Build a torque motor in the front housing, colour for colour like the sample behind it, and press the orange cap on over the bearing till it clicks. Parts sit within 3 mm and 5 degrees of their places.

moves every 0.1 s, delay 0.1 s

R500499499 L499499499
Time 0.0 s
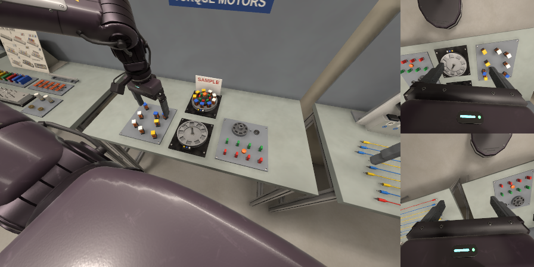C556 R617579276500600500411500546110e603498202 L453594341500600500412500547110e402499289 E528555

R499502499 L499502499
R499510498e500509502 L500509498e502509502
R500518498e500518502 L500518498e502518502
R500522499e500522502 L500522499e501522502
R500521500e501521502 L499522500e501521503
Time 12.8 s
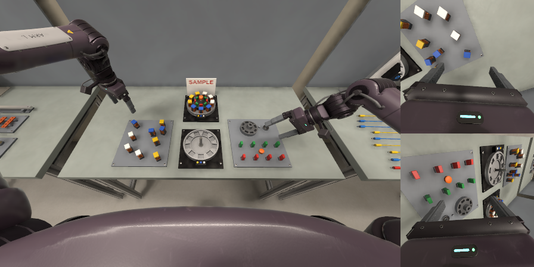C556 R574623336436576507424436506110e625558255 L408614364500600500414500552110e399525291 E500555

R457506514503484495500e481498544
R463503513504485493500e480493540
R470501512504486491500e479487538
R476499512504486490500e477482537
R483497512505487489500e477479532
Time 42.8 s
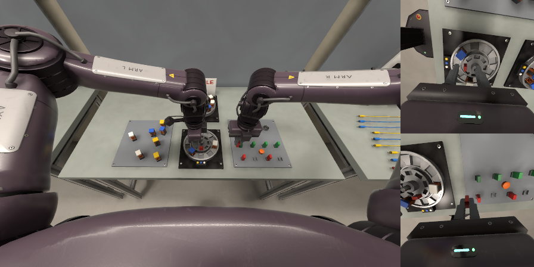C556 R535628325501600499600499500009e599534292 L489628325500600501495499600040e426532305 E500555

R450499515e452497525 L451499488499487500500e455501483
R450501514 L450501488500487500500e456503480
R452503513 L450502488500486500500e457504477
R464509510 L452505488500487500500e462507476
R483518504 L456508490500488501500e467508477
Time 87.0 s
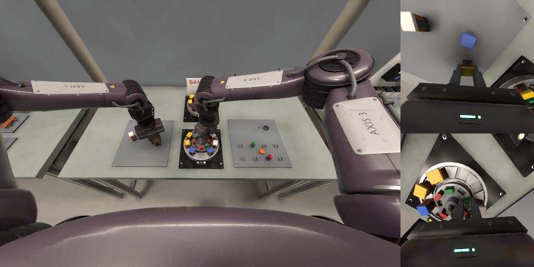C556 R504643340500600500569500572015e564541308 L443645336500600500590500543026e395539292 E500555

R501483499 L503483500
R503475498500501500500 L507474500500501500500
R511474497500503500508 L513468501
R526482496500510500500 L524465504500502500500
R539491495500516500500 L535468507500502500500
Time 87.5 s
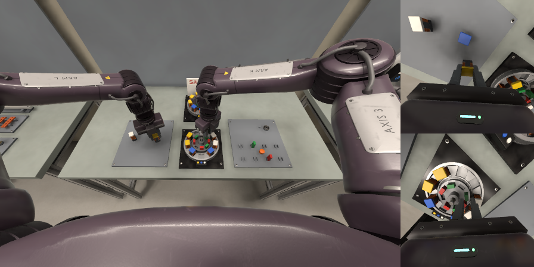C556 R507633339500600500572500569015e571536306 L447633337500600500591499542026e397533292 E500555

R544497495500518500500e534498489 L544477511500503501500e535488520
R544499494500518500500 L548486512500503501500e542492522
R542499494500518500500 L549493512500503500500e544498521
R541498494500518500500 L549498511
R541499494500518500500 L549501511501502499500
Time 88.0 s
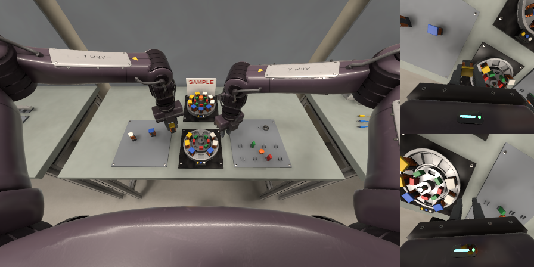C556 R530631337500600500591500541023e590535298 L471625344499600500593501537026e417530302 E500555

R542501493500518500500 L547504510501503499500
R542502494500518499500 L541510510501503500500
R541504494500518499500 L532517508
R537507495500517500500 L516523503
R532510495500515500500 L503523500
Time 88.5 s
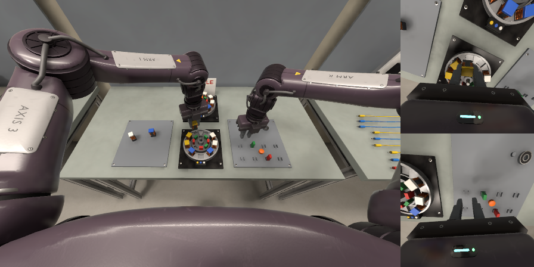C556 R550633335500600500599500511023e603538289 L491630349499600500594500534026e435534307 E500555

R523512495500511499500e510506491 L497516499
R515513497500507499500e503503497 L497508499
R508511498 L498502499
R503507499500501500500
R501503499
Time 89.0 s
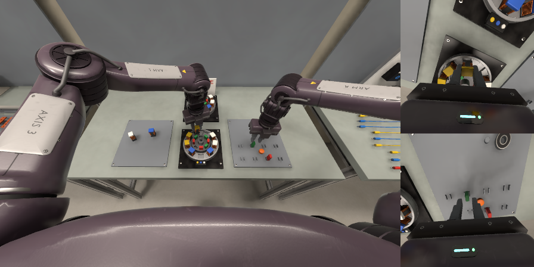C556 R563639334500600500600500493023e609540284 L493637349500600501594500534026e437539308 E500555

hold
hold
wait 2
R498499499 L498499499
R497499499 L497499499
R497499499
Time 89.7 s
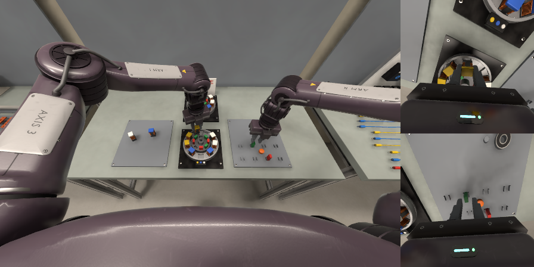C556 R563640334500600500600500492023e609541284 L493637349500600501594500534026e436539308 E500555

L497499498
L498499498
R499499498
hold
R499501499500497500500 L500500499
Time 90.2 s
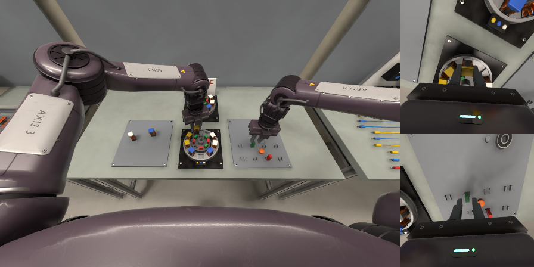C556 R562640333500600500600500493023e609541284 L492637349500600501594500534026e436539308 E500555

R499504499500494500500 L500502498
R499507499500495500500 L499505498
R499509499500497500500 L498506498
R499510499 L499507499
R499509499 L499507499e507504501
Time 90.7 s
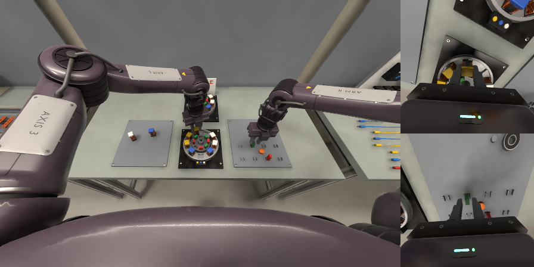C556 R562644334500600499600500500023e608542285 L492640349500600501594500534026e436540308 E500555

R499507498 L499506499e505503501
R499504498 L499505498e504505501
L499503498e503504500
R499500499 Le504502500
hold
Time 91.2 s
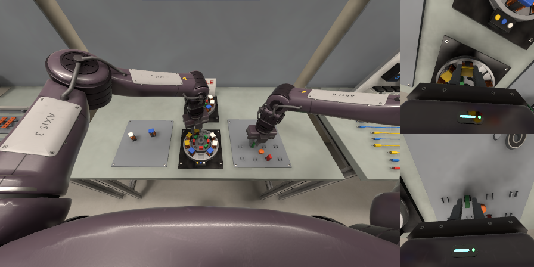C556 R562647333500600500600500500023e608543286 L492643349500600501594500534026e437541309 E500555

R499498500500500500477 L499500499500500500510
L499500499500500500507
hold
hold
hold
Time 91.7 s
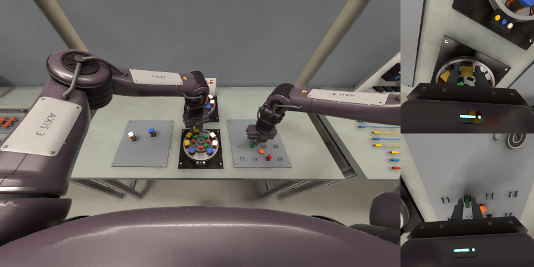C556 R562647334500600499600500500011e608544286 L492644349500600501594500534036e437542309 E500555

hold
hold
R499494499 L499494498
R498487499 L499488498
R496477499501499500500 L498480498
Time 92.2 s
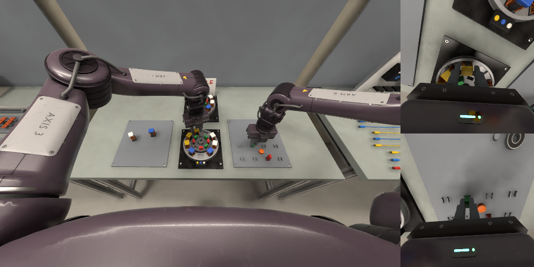C556 R562645333500600499600500500009e608543285 L492642349500600501594500534033e437541308 E500555

R493470498500498500500 L495473499500500500507
R483464497500494500500 L480477499500502500500
R473461497500488500500e486479509 L461487499500504500500
R462466497500485499500e478473515 L451495500500505499500
R454474495500485499500e472478519 L449498500499506500500
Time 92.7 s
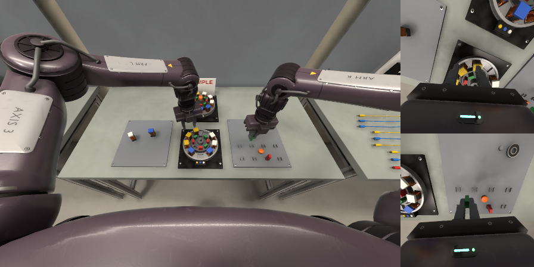C556 R551627333500600500599500516009e603533287 L478632349500600501596500529040e423534306 E500555

R450484495499485500500e469487522 L450499500499506500500
R450492495499484500500e467493523 L453499500500506500500
R450496495500484500500e464496523 L453499500500505500500
R449498494500485501500e462498521 L452501499500505500500
R448500494500485501500e459498519 L453502499500506500500
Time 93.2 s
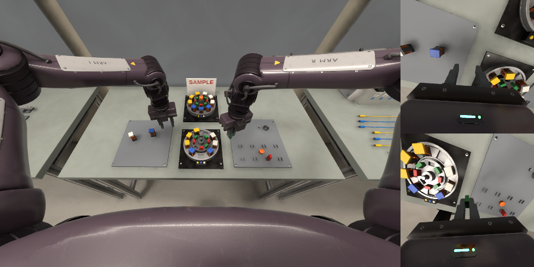C556 R524622330501600499590500544009e586528299 L452633350500600500598500519040e406532298 E500555

R448501494500484500500 L457503499500505500500e479505489
R449502495500485500500 L465506499500504501500e483510492
R450505495501485501500 L473508499500503501500e489509495
R457512496501487501500 L484507499e495506498
R466520496500490501500 L493506499e500504501
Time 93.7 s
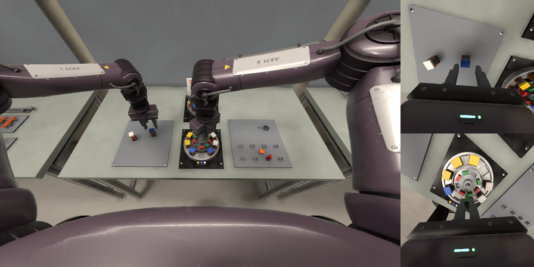C556 R497625328501600500574500567009e563528306 L435636350500600500599500512040e398535293 E500555

R481525497500494500500 Le502502502
R494525499
R501519499 L502499499
R502511498
R501505498
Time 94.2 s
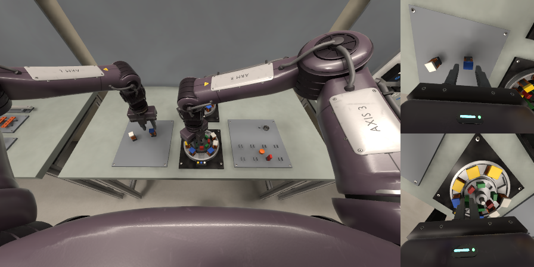C556 R491637327501600500571500571009e555535308 L434637350500600500599500512040e398535293 E500555

hold
hold
hold
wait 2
R502499499
R504499499 L503499499
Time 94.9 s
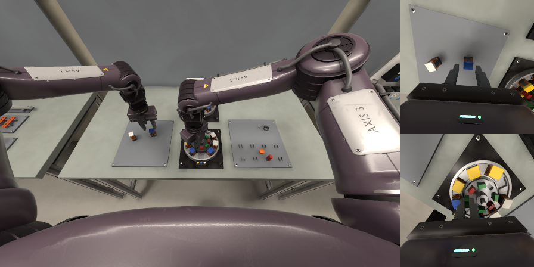C556 R491637327501600500571500571009e555535308 L434637350500600500599500512040e398535293 E500555

hold
hold
hold
hold
R501501499500499501500 L501502498501499500500
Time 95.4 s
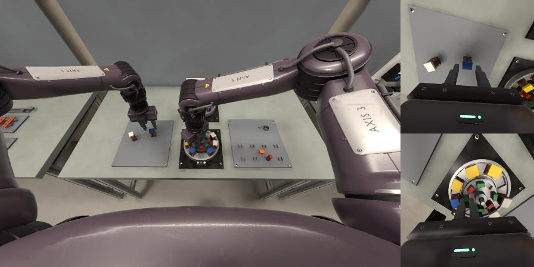C556 R492637327501600500571500571009e556535308 L435637350500600500599500512040e398535293 E500555

R501503499500498501500 L501505499501498500500
R501504499 L502509499500498500500
R501505499 L502511499
R501507499 L501512499500499500500
R501507499 L500510499
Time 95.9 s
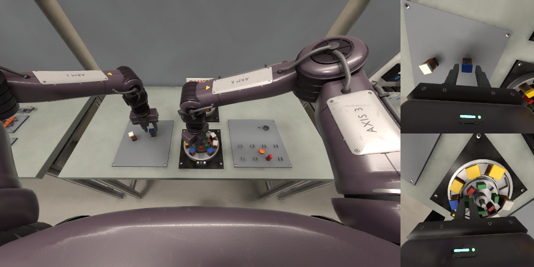C556 R492640327500600500569500572009e556537308 L435643350500600500599500515040e398538294 E500555

R501507498 L501507498e502510503
R501506498 L501504498e499511501
R501503499 L501501499
hold
hold
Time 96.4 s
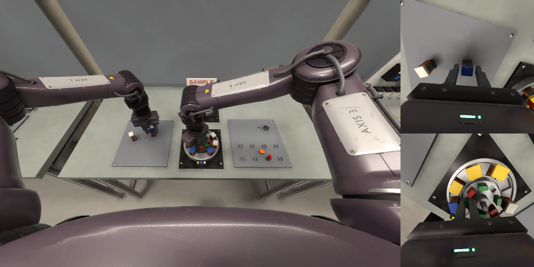C556 R492643327500600500569500572009e555538309 L435645350500600501599500515040e398541295 E500555

R501501500500500500510 L501499499500500500461
R501501500500500500506
L500499499
hold
hold
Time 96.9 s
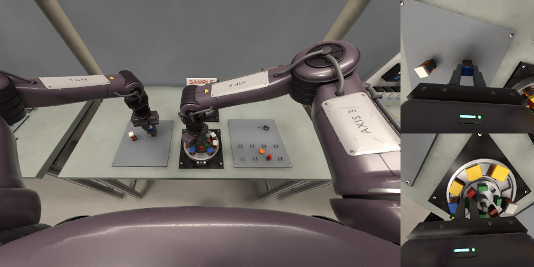C556 R492643327500600499569500572017e555538309 L435645350500600500599500515026e398541295 E500555

hold
R501498498 L501498499
R501492498 L501493499
R501485499 L503485498
R501476499 L506476496
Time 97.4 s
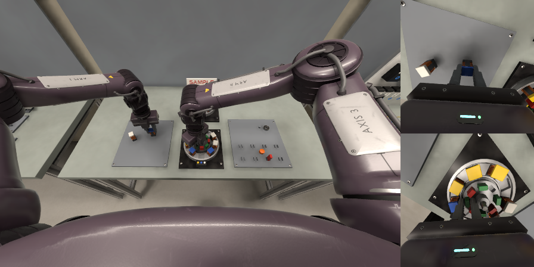C556 R492641327500600500569500572015e556538308 L435643350500600500599500515026e398541294 E500555

R503469498 L511470493
R516468497500503500500 L521467488500502500500
R530472495500507500508 L531468483500503500500
R543483493500511500500 L538475479499503501500
R550492492500513500500 L543483477499503501500
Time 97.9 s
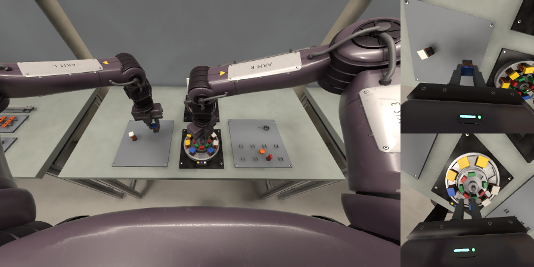C556 R504626326500600500576500565019e570529305 L448627343500600501599500512026e399533294 E500555

R553497492500513500500 L545491477500503500500e517494510
R552499492500514500500 L544495477500503500500e521495512
R551499492500514499500 L544498476500503500500e525491512
R551499492500514499500 L544499475500503499500e530490512
R552500492500514500500 L544499475500503500500e530494512
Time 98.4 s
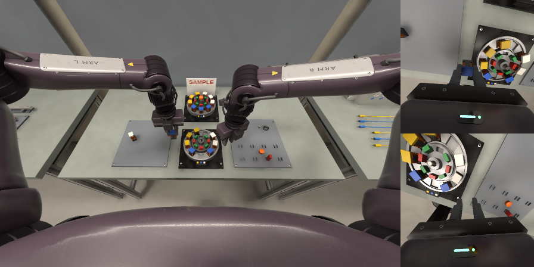C556 R531625322500600500590500543023e595530294 L472625331500600501600500506026e410529299 E500555

R552500491500513500500 L544500475500503500500e532500513
R551500492500513500500 L544501476500503500500e532502512
R551501492499514499500 L542503477500503500500
R550504492499514499500e528509467 L536510480
R549508492500514500500e525511466 L526517485500502499500
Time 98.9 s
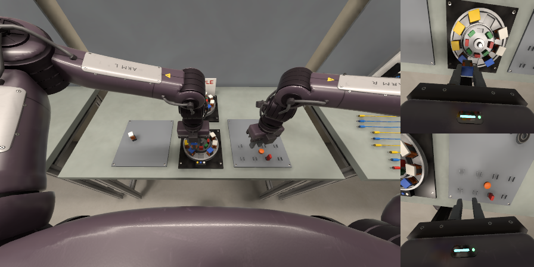C556 R560626319500600499598500518023e614534275 L494627319499600501600501501026e427530306 E500555

R544514493500513499500 L513522491
R537520494500511499500 L503523497
R524524496500508499500 L498518499
R513523497 L498510500
R505517498
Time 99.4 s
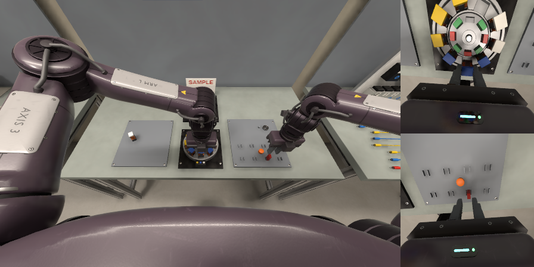C556 R577638316500600499600500501023e621541265 L498638317500600500600500500026e432537308 E500555

R502509498501501500500
R500503499 L499499498
hold
hold
hold
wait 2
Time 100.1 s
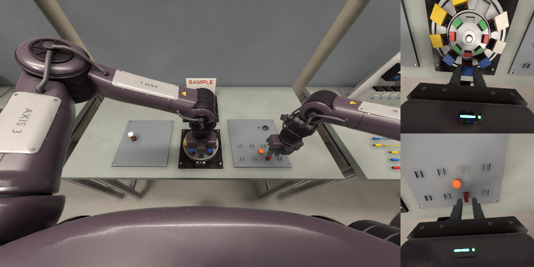C556 R578640316500600500600500500023e622542264 L498638317500600500600500500026e432537308 E500555

R497499499 L497499499
R496499499
hold
hold
L499499499
